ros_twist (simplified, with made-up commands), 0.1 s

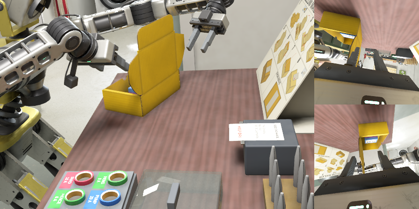R 379 -150 1000, 16 75 -64, -99 15 -7, 64. L 543 148 951, -31 -75 -58, 92 -38 0, 42. Base. Camera 793 -1135 1377, -27 86 -42, 96 25 -9

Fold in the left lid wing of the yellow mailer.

right_twist: {linear: {x: 0.098, y: 0.149, z: 0.009}, angular: {x: 0.25, y: 0.12, z: -0.38}}
right_gripper: {position: 0.064}
left_twist: {linear: {x: 0.000, y: 0.000, z: 0.000}, angular: {x: 0.00, y: 0.00, z: 0.00}}
left_gripper: {position: 0.042}
cmd_vel: {linear: {x: 0.000, y: 0.000}, angular: {z: 0.00}}
